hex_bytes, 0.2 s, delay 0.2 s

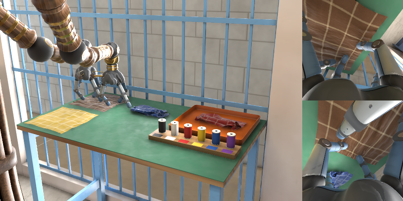R -212 621 1767, 0 100 0, 80 0 60, 48, tips 0 -35 177, 146 0 157, 0 32 178, -146 0 158. L -369 620 1868, 1 100 1, -80 1 -60, 45, tips 0 31 178, 145 0 158, 0 -34 179, -146 0 158. Base. Camera 618, -1 33 94, 100 2 0

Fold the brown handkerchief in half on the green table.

800800800800800800B6980081481680080080080680F8048008008008007FB7FE800800800BBA800800800800800800800800800800800800800800800
